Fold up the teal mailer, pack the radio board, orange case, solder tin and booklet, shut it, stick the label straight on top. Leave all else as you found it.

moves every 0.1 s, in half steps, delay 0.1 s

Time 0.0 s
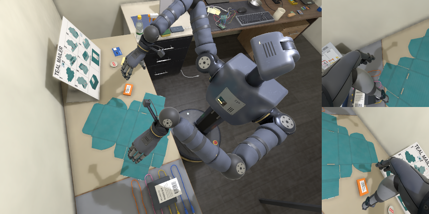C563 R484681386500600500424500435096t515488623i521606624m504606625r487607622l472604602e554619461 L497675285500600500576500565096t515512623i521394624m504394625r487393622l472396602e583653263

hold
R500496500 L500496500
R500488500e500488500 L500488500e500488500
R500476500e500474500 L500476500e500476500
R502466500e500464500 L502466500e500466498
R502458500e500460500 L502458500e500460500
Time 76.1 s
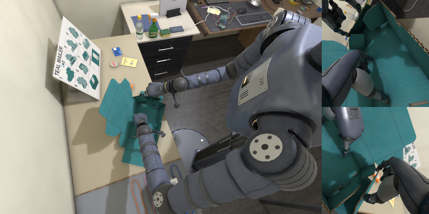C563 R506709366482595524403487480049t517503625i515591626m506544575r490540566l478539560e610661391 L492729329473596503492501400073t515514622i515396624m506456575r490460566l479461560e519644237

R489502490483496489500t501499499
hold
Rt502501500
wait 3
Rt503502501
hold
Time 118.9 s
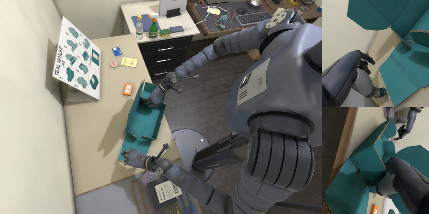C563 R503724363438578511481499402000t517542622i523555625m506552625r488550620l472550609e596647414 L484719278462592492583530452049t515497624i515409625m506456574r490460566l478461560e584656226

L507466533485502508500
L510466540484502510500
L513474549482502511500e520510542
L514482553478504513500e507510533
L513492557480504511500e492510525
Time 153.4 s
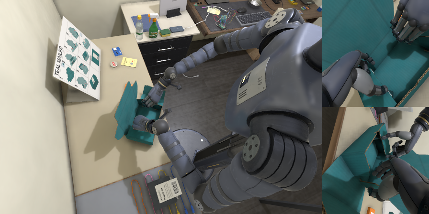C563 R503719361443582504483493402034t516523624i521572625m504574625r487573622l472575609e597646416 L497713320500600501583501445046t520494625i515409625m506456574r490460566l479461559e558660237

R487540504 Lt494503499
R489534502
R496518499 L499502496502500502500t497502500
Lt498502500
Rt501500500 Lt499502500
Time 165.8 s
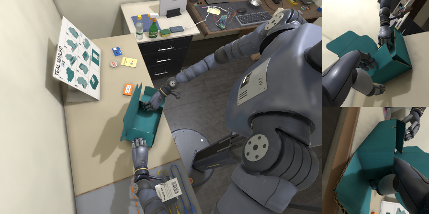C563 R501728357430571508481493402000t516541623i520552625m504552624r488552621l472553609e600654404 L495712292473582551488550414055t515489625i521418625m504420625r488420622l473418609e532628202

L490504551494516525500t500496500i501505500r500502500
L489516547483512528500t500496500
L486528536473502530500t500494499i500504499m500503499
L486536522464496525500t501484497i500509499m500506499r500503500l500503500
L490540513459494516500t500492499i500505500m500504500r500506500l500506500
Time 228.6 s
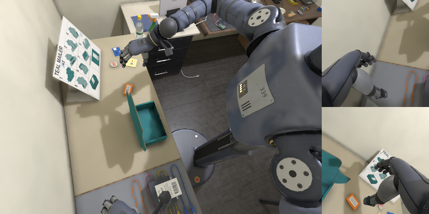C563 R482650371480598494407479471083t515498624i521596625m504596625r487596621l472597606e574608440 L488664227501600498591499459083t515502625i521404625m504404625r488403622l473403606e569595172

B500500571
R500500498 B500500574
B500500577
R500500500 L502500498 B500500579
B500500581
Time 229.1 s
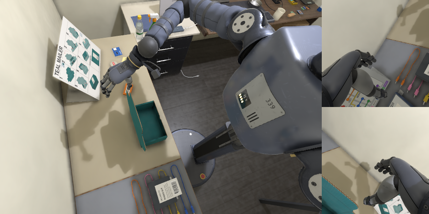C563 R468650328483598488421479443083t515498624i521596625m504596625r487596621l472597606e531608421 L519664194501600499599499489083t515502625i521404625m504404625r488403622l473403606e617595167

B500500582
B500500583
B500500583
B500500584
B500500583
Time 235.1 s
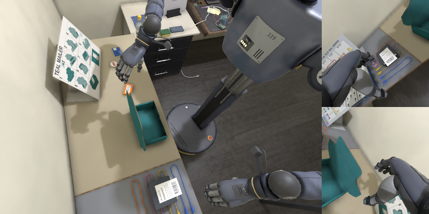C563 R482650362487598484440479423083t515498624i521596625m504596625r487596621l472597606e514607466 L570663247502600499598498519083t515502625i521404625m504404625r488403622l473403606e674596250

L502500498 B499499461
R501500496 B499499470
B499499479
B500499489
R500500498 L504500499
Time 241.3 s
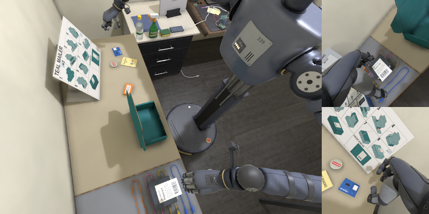C563 R440691472500600500409500458020t517522606i517572607m506544574r490540566l478539560e533612488 L554675254502600499600498506083t515502625i521404625m504404625r488403622l473403606e655607244

R502532502e500534502 L500534500e500536500
R500536500e500536500 L500536500e500538500
R500536500e500536500 L500534500e500536500
R500534500e500536500 L500534500e500534500
R500532500e500534500 L500532500e500532500
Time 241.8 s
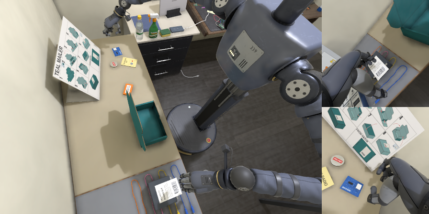C563 R440700473500600500409500458020t517522606i517572607m506544574r490540566l478539560e533620488 L554684254501600499600499506083t515502625i521404625m504404625r488403622l473403606e654615244

R500532500e500532500 L500532500e500532500
R500534500e500534500 L500534500e500534500
R500534500e500534500 L500536500e500536500
R500532500e500534502 L500534500e500534500
R500534500e500536502 L500536500e500536500
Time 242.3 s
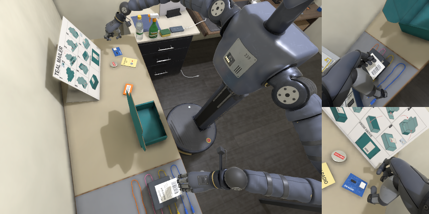C563 R440710473500600500409500458020t517522606i517572607m506544574r490540566l478539560e533630488 L554694254502600499600499506083t515502625i521404625m504404625r488403622l473403606e654625244

R500538500e500538500 L500536500e502538500
R500532500e502534502 L502530500e502534500
R500518500e501524504 L502518500e502524498
hold
L500500500
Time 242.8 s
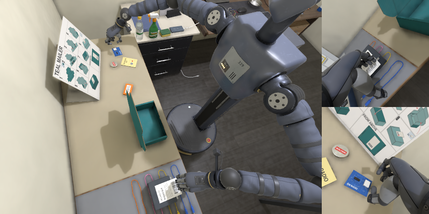C563 R440718473500600500409500458020t517522606i517572607m506544574r490540566l478539560e534639488 L554702254501600499600499506083t515502625i521404625m504404625r488403622l473403606e655634244

hold
hold
hold
R500524500
R500546500
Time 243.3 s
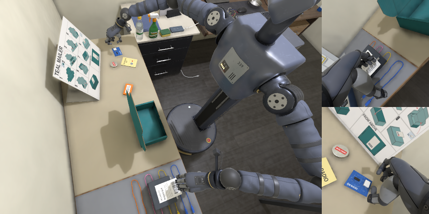C563 R440718473500600500409500458020t517522606i517572607m506544574r490540566l478539560e534639488 L554702254501600499600499506083t515502625i521404625m504404625r488403622l473403606e655634244

R498554500
R496550499498502500500
R498542500
R500534500
R502518500
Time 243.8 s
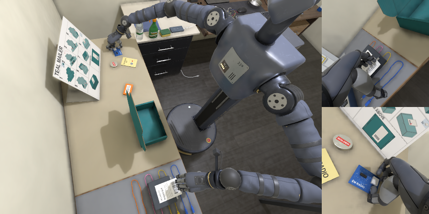C563 R440731473500600499409500459020t517522606i517572607m506544574r490540566l478539560e531648483 L554702254502600499600499506083t515502625i521404625m504404625r488403622l473403606e655634244

R502506500
hold
Rt501503501
Rt501504501
hold
hold
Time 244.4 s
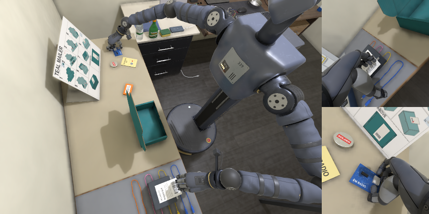C563 R440733473500600499409500459018t517525606i517572608m506544574r490540566l478539560e531649482 L554702254501600499600499506083t515502625i521404625m504404625r488403622l473403606e655634244

Rt500502500
hold
Rt500498500i500499500
Rt500499500i501496499m500500498r500500498l500500498
Rt500502499i501494498m500500497r500500497l501500497
R500502500t500504499i501494498m500500497
Ri501494498m500500497r500500497l501501497
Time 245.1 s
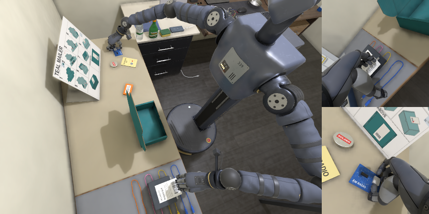C563 R440733473500600499409500459015t517527605i517570607m506544573r490540565l478539558e531650482 L554702254501600499600499506083t515502625i521404625m504404625r488403622l473403606e655634244

Rt501504500m500500497r500500497
Rm500500497l500500498
Ri501495499m500500497r500500497l500500498
Ri500497500m500500497l500500498
Rt500502500i500498501m500500497r500501497l500501498
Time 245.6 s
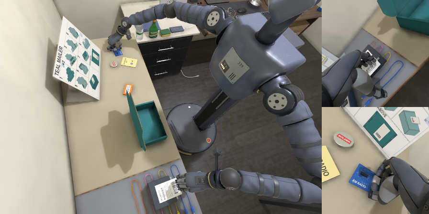C563 R440733473500600499409500459009t518531605i518565605m506544568r490540561l479540555e531650482 L554702254501600499600499506083t515502625i521404625m504404625r488403622l473403606e655634244

Rt500501500m500500499r500500499l500500499
Rt500497501i500502501m500500503r500500502l500500502
Rt499492501i499506501m500499507r500500504l501498503
Ri499508501m500499507r500500504l500499506
Rt499492502i499507502m500500505
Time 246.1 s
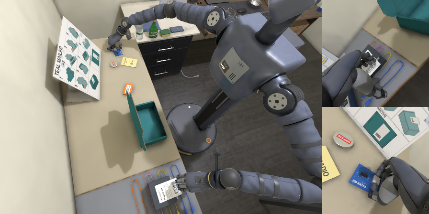C563 R440733473500600499409500459011t517529605i518565606m506544569r490540561l479540555e531650482 L554702254501600499600499506083t515502625i521404625m504404625r488403622l473403606e655634244

Rt500494501i499506501r500500502
Rt500495501i499505502r500500502
hold
Ri500500501r500500502
Ri500498499
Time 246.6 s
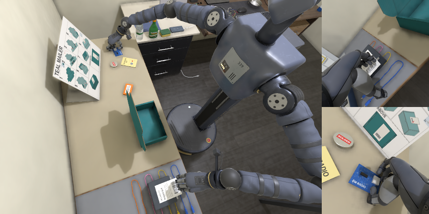C563 R440733473500600499409500459024t517520606i516574608m506543574r491540565l478539559e531649482 L554702254501600499600499506083t515502625i521404625m504404625r488403622l473403606e655634244

hold
Rt500500501i500498499
R500494500
R500478500t500501501
R500462502500498500500t500501500i500498500
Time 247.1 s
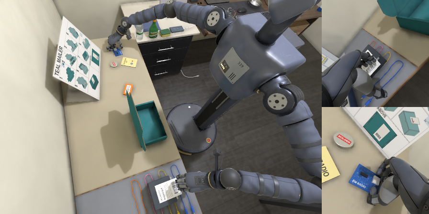C563 R440732473500600499409500459022t517520607i517572607m506544574r491540566l478539559e532648483 L554702254502600499600499506083t515502625i521404625m504404625r488403622l473403606e655634244

R500450500t500502499i500500501
R500448498500498500500i500501500
R500452498500496500500t500501500i500501500
R500466498
hold
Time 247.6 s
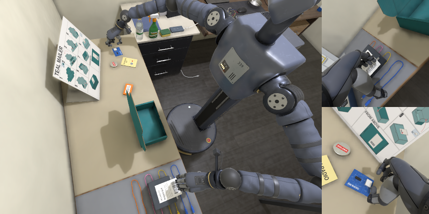C563 R440720473500600500410500456020t517522606i517572608m506544574r491540566l478539559e533641487 L554702254501600499600499506083t515502625i521404625m504404625r488403622l473403606e655634244

R500498500
hold
hold
R502522500
R502544500
R500552500
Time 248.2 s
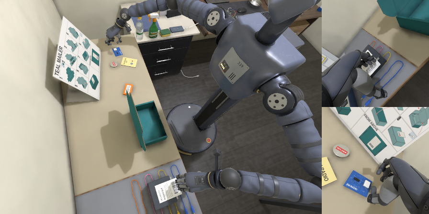C563 R440721473500600500410500456020t517522607i517572608m506544574r491540566l478539559e533643486 L554702254501600499600499506083t515502625i521404625m504404625r488403622l473403606e655634244

R500548500
R500542500
R500534500
R500520500
hold
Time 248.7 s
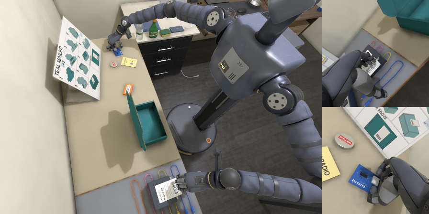C563 R440732472500600499410500456020t517522607i517572608m506544574r491540566l478539559e531650482 L554702254502600499600499506083t515502625i521404625m504404625r488403622l473403606e655634244

hold
Rt501504500
Rt501505500
hold
hold
hold
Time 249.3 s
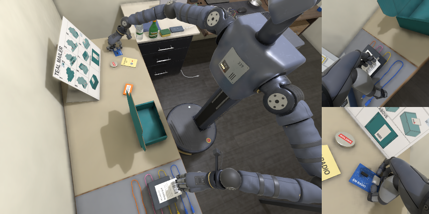C563 R440733473500600500410500456016t517527606i517572608m506544574r491540566l478539559e531650482 L554702254501600499600499506083t515502625i521404625m504404625r488403622l473403606e655634244

hold
Rt499497500i500498499
Rt499500500i501496499m500500499r500500499l501500499
Rt500502499i501494498m500500497r500500497l501500497
Rt500504499i501494498
Rt501504499i501494498m500500497r500500497
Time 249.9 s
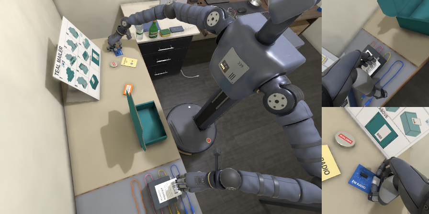C563 R440733473500600500410500456014t517527605i517569607m506544572r491540564l479539557e531650482 L554702254501600499600499506083t515502625i521404625m504404625r488403622l473403606e655634244

Rt501504500m500500497r500500497l501500498
Rm500500497l501501498
Rm500500497r500500497l500500498
Rt500504499i500494498m500500497r499500497l500500498
Ri500495499r500500498
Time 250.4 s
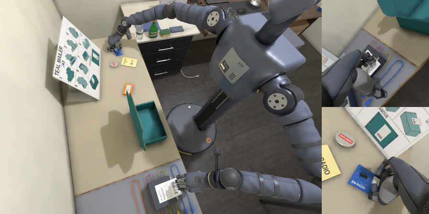C563 R440733473500600500410500456013t517528605i517569607m506544567r491540560l479540554e531650482 L554702254501600499600499506083t515502625i521404625m504404625r488403622l473403606e655634244

Rt500501500i500498500m500500501r500500501l501500500
Rt500499500i500501500l501500501
Rt500498501i500503500
Rt500497500l500500501
Rt500497501i500501500
hold
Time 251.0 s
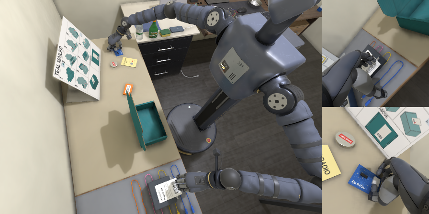C563 R440733473500600500410500456016t517527605i517571607m506544568r491540560l479540555e531650482 L554702254501600499600499506083t515502625i521404625m504404625r488403622l473403606e655634244

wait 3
Rt500498501
hold
R500498500
R502484500e500478510
R500468500t500499500e506470515
R502454502t500499500m500500503r500500502l500500502e507468519
R504450501t500499500i500501500m500500505r500501504
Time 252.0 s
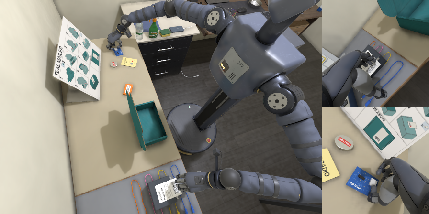C563 R440728472500600500410500456018t517524606i517571607m506544568r491540560l479540555e532647484 L554702254502600499600499506083t515502625i521404625m504404625r488403622l473403606e655634244

R504450503500498500500t500499500m500500505
R504458501r499500503l500500502
R502474500t500499500m500500502r499500502
Rl500500502
Rr500500501
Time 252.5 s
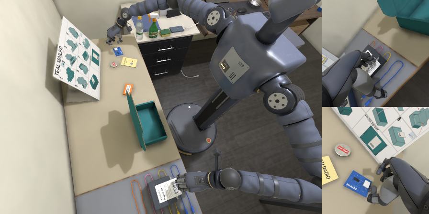C563 R441718473500600500410500455020t517523606i517572607m506543574r490540565l479539558e534639488 L554702254502600499600499506083t515502625i521404625m504404625r488403622l473403606e655634244

hold
R500504500
R502522500
R502542500
R500550502500502500500
R500550500
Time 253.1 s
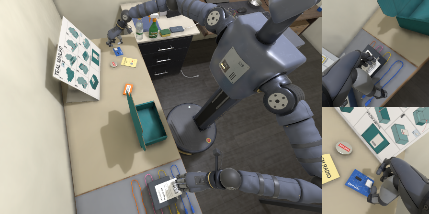C563 R441723473500600500411500455020t517523606i517572607m506543574r490540566l479539559e533642487 L554702254501600499600499506083t515502625i521404625m504404625r488403622l473403606e655634244

R502542500
R502534500
R500518500
R500506500
Rt500500501
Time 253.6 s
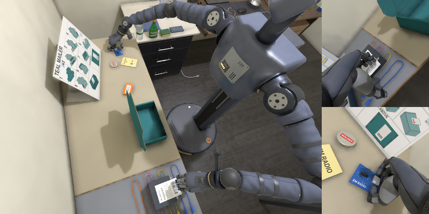C563 R441733473500600499410500456020t517523606i517571607m506543574r490540566l479539559e532649483 L554702254501600499600499506083t515502625i521404625m504404625r488403622l473403606e655634244

Rt501504500i500497501
Ri500496501
Rt500504500
Rt500503501i500496501
Ri500496501
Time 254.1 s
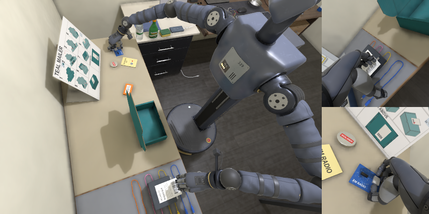C563 R441733473500600499410500456014t517526606i517567607m506543574r490540566l479539559e532649483 L554702254501600499600499506083t515502625i521404625m504404625r488403622l473403606e655634244

Rt500502500i500496501
Rt500502500i500496501
Rt500503500i500495501
Rt500503500i500501500
Rt501500500i500499500
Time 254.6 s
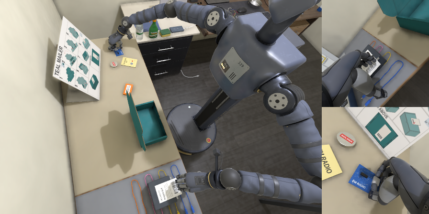C563 R441732473500600499410500456008t517530607i518562608m506543574r490540566l479539559e532649483 L554702254501600499600499506083t515502625i521404625m504404625r488403622l473403606e655634244

Rt500501499i500498499m500500499r500500499
Rt501502498i501495498m500500497r500500497l500500498
Rt500505498i501494498l501500497
Rm500500497r500500497
Rt500505498i501494498m500500497r500500497l501501498
Rm500500497r500500497l500500498
Rm500500497r500500497l500500498
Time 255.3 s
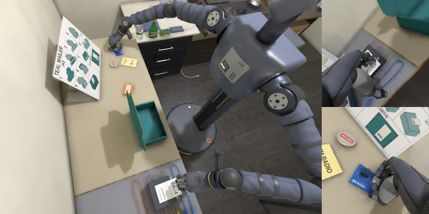C563 R441733473500600500410500456007t518531606i518562607m506544570r490540562l479540556e532649483 L554702254501600499600499506083t515502625i521404625m504404625r488403622l473403606e655634244

R502500500m500500497r500500497l500500498
R502480498
R503456492i501493498m500500497r500501498l500501498
R512442478
R525444459500502500500
